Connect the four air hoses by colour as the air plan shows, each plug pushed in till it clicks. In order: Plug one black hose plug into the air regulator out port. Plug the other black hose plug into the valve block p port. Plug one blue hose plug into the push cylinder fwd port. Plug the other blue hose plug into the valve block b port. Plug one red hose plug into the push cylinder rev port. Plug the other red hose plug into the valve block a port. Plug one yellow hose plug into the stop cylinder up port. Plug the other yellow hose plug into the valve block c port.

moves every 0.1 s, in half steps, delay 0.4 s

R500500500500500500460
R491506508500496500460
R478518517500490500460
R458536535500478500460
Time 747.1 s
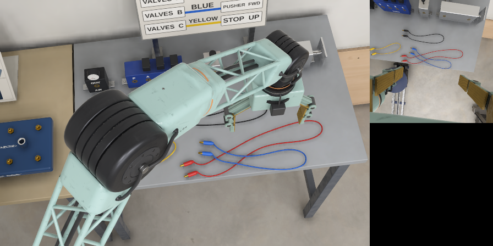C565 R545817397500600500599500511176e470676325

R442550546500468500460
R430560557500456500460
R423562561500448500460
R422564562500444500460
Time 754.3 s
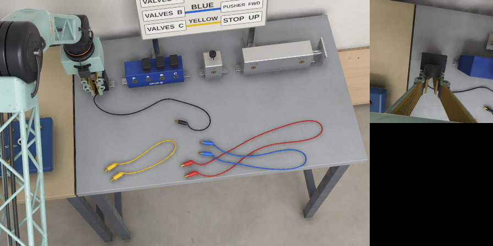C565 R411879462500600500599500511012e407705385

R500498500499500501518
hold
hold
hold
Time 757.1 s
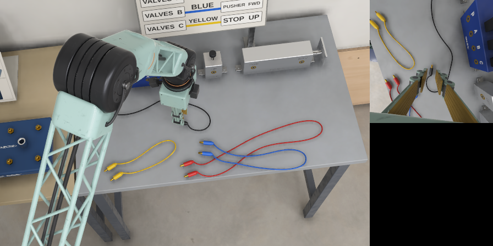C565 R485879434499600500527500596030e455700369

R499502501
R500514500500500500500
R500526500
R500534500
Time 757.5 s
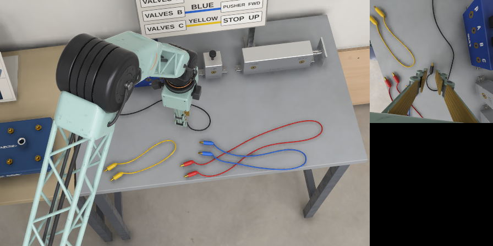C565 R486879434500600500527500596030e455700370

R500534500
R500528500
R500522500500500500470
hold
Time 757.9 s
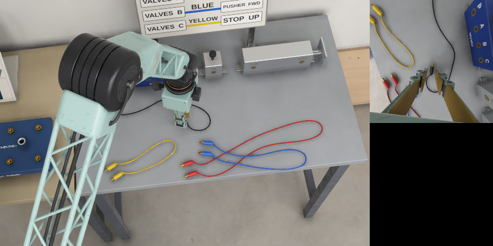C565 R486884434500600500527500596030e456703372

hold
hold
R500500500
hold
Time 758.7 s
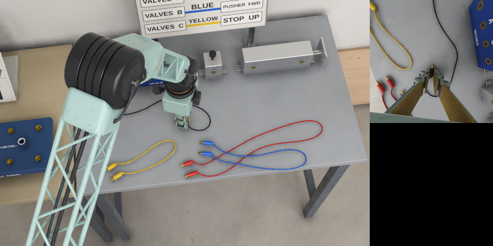C565 R486888434500600500527500596012e457706374

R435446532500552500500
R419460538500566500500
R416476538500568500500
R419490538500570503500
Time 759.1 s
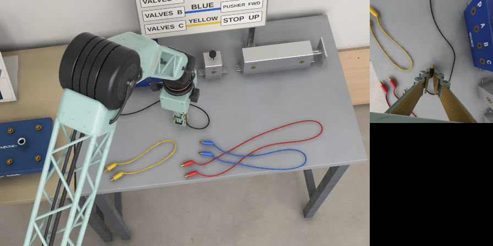C565 R482881435500600500536500593013e453702372

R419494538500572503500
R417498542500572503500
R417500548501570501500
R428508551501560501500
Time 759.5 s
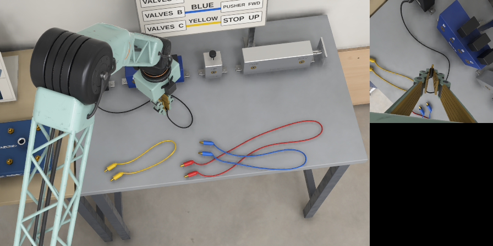C565 R465875443501600500575499566012e441698373

R442514552501546501500
R465518545503528503500
R483520534
R498512518
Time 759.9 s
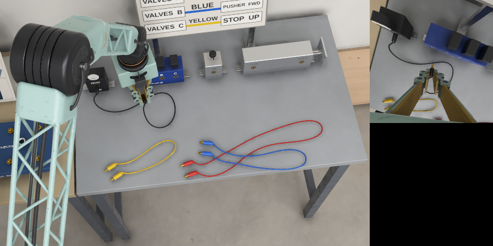C565 R449875452502600499597499523012e430701379

R502506509
hold
hold
R500500506
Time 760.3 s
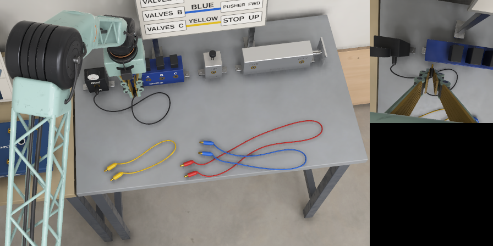C565 R444879459501600499599500511012e428706384

R499500511
R498500518
R499500520
R499500523
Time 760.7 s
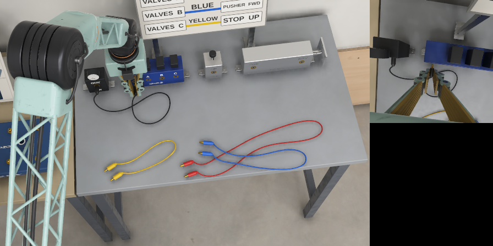C565 R444879460500600500599500511012e428705383

R499500523
R497500521
R499500523
hold
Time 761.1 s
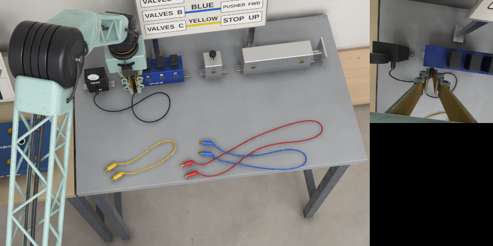C565 R444879463500600499599500511012e428708385

R499500511
R500500503
R502500496
hold
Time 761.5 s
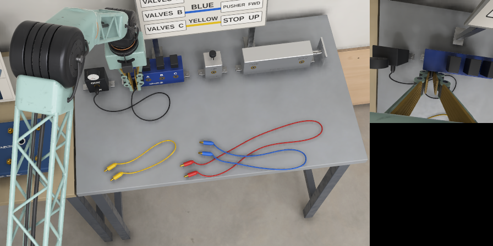C565 R444879465500600497599500511012e428710387

hold
R500500500499500501517
R499500501
hold
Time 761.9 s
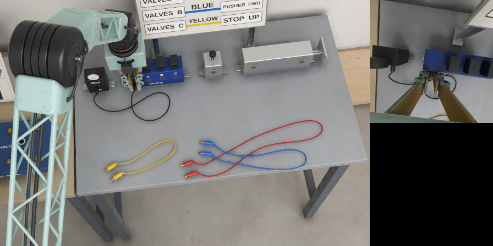C565 R444879465500600501599500511012e428708386

R500498500
hold
R500492497
R500478492
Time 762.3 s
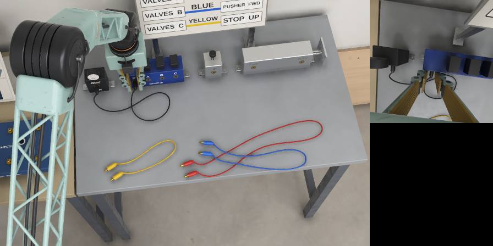C565 R444879465500600500599500511029e428708386

R507462481500498500500
R528462456500486500500
R552476429500474500500
R575492413500460500500
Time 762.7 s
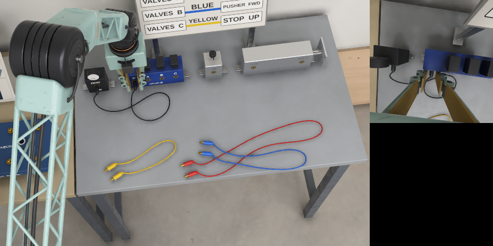C565 R444877464500600500599500511029e428707385

R587498411499450501500
R592502414497440500500
R595504414496436498500
R595504417497434497500
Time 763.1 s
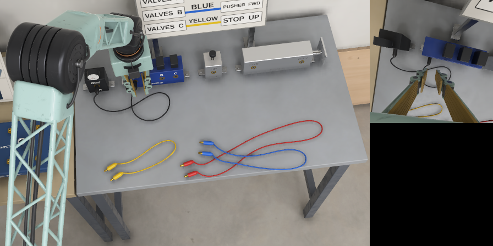C565 R453872452500600501596500528029e433698376

R595502417497434497500
R594504416497434497500
R594506416496436498500
R592510417496440498500
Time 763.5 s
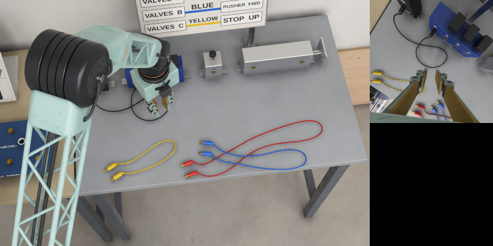C565 R472872435499600501575500566029e446694367

R588514421497446497500
R574520433497458497500
R560524447497470497500
R543524461497482497500
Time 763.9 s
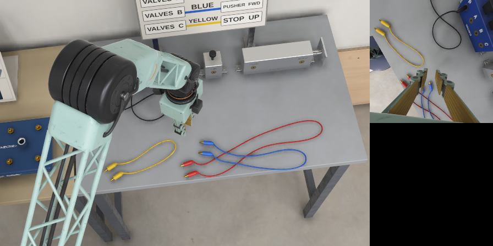C565 R492873418499600501537500593029e459692358

R525520474497490497500
R512512489
R503506497
hold
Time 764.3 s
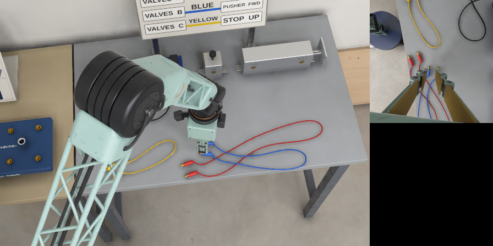C565 R505878406499600501514499599029e469694354

R500500500
R500502500500500500491
R499512501
R499524501
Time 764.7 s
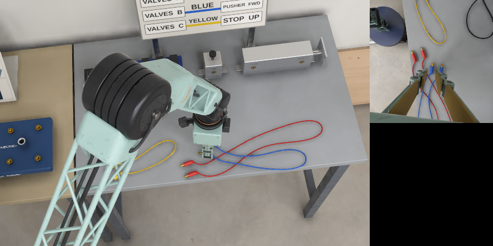C565 R506879404500600500512500599029e470694354

R499532501
R499530501
R499524501
R500518500
